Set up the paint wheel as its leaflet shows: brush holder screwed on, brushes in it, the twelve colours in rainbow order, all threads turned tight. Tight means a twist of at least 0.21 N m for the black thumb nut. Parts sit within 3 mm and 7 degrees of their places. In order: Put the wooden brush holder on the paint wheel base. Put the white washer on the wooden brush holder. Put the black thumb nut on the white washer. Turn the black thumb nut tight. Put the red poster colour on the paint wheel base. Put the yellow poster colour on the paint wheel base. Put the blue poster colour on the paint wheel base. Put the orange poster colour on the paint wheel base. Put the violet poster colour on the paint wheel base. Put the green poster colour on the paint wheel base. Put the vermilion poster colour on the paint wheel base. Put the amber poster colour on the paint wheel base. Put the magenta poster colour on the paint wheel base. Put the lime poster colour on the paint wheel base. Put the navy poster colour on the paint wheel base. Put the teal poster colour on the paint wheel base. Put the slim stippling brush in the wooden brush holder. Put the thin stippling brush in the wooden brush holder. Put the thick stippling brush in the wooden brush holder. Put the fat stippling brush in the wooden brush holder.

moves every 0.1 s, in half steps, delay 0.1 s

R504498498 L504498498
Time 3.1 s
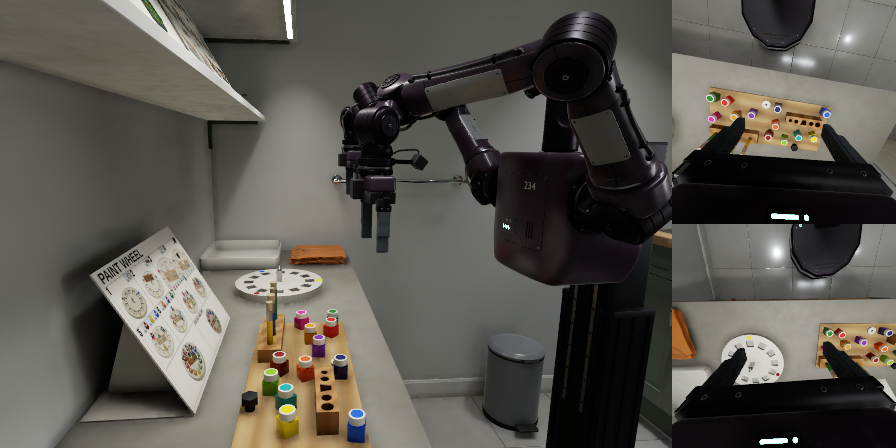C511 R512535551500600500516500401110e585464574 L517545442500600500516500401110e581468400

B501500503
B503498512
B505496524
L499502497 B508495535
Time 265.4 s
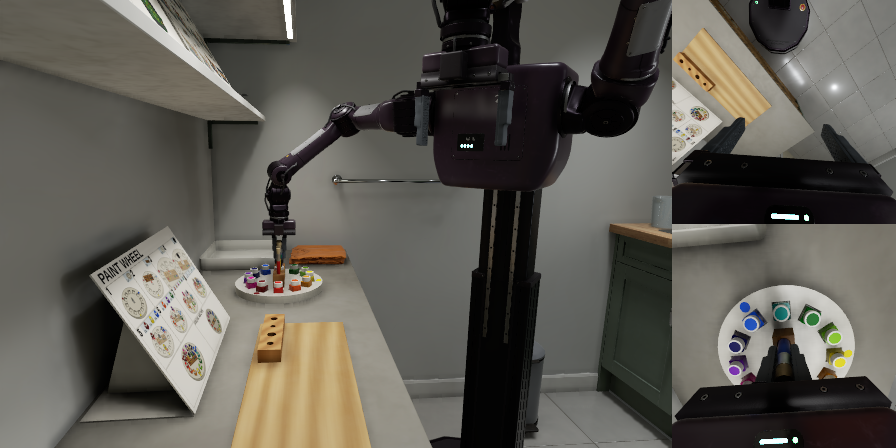C511 R451594597500600500599500510018e510477600 L545498407500600500578500437110e620423418

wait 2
R502498501502500501500
hold
R503498502502500501514
hold
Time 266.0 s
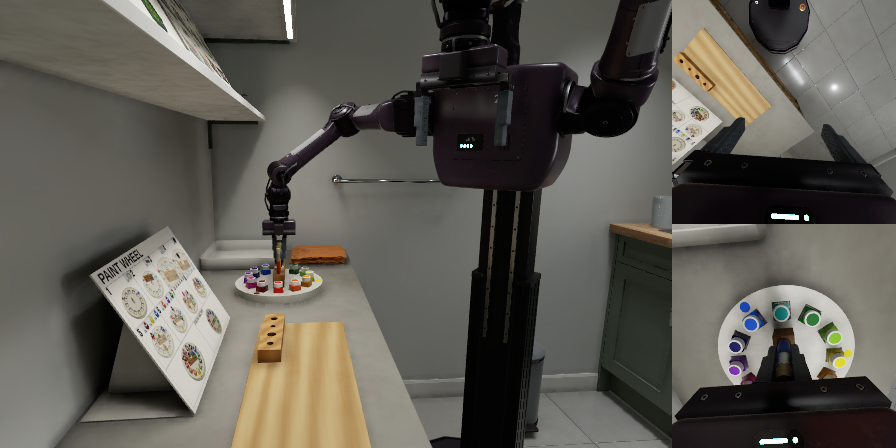C511 R451594597500600499599500510018e510477600 L544498407500600500578500437110e620423418

hold
hold
hold
R503478499
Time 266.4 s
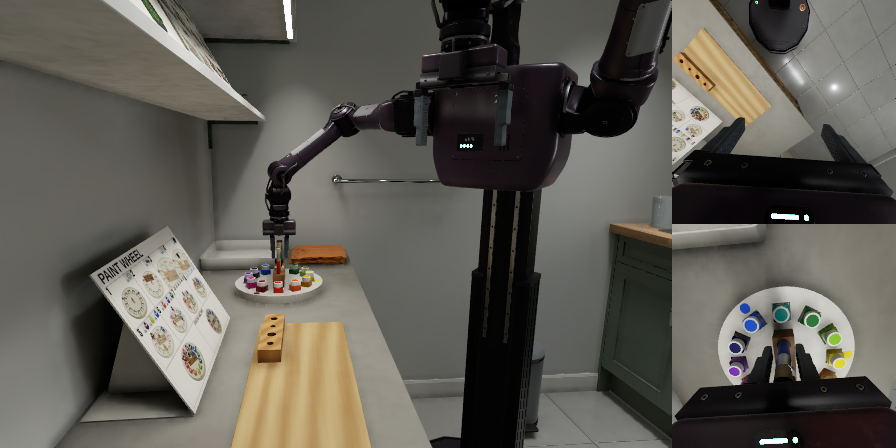C511 R451594598500600500599500510032e510476600 L544498407500600500578500437110e620423418

R503450499
R504420498
R506396499
R520392492e544476520
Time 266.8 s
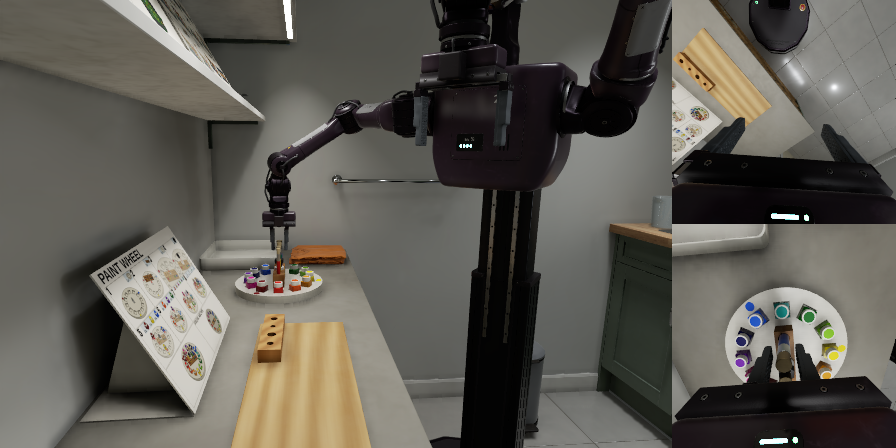C511 R451581597499600500599501510032e517471604 L544498407500600500578500437110e620423418

R541402482e553474521
R570434467e560462518
R596474453
R610500446
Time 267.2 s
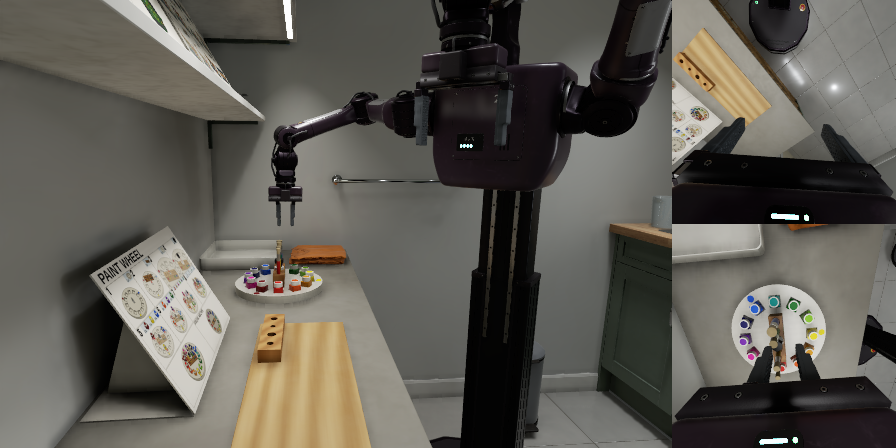C511 R462564592499600500599501510032e532464608 L544498407500600500578500437110e620423418

R610512446
R603516450e555502508
R589516456
R571512465
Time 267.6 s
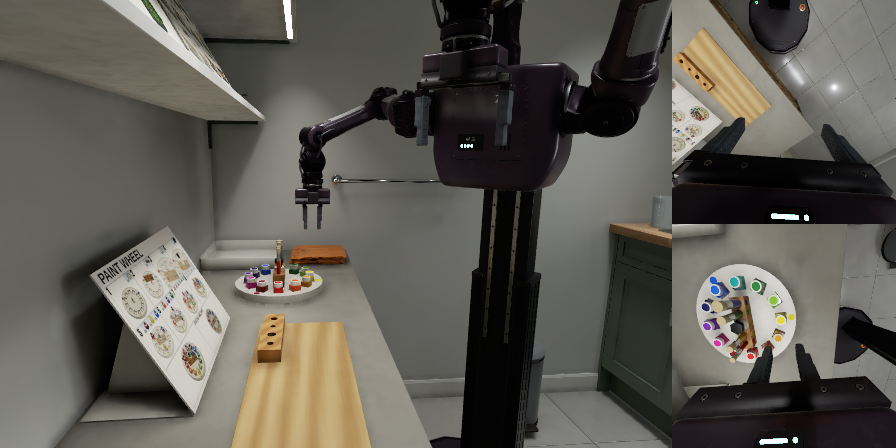C511 R485566581499600500599501510032e546463610 L545498407500600500578500437110e620423418

R553508475
R532504485
hold
hold
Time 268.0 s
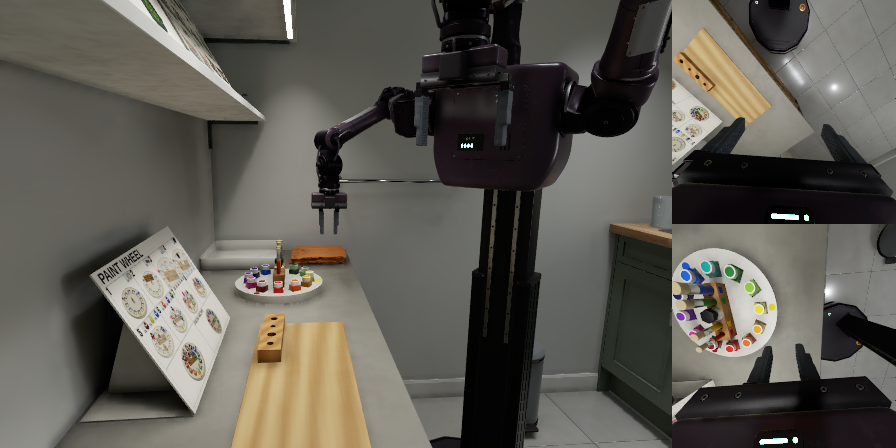C511 R494568576500600500599500510032e549462610 L544498407500600500578500437110e620423418

hold
hold
hold
R504498501
hold
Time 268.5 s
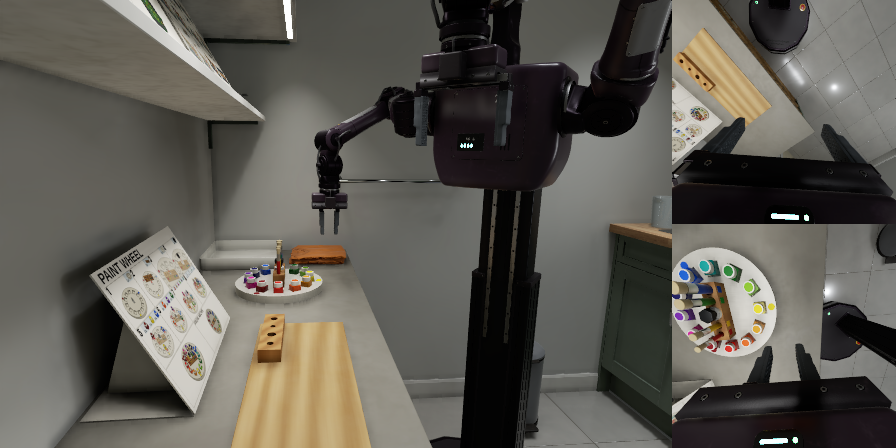C511 R494568576500600500599500510032e549462610 L544498407500600500578500437110e620423418

hold
hold
hold
hold
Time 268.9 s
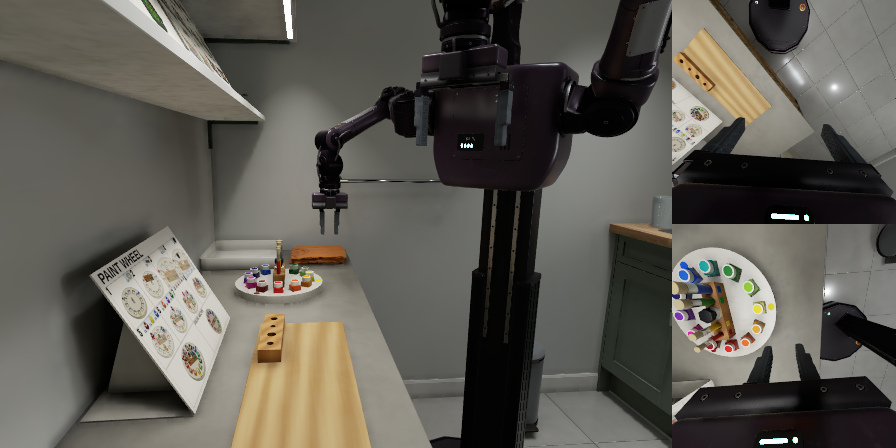C511 R494568576500600500599500510032e549462610 L544498407500600500578500437110e620423418

hold
hold
hold
hold
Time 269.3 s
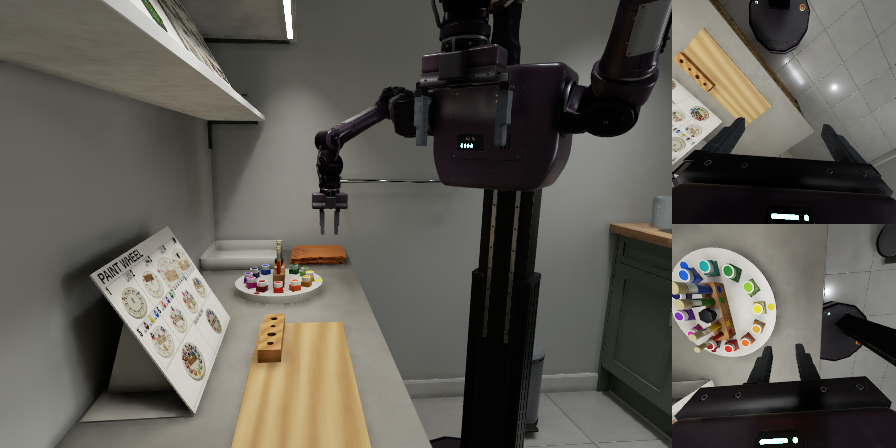C511 R494568576500600500599500510032e549462610 L544498407500600500578500437110e620423418

done
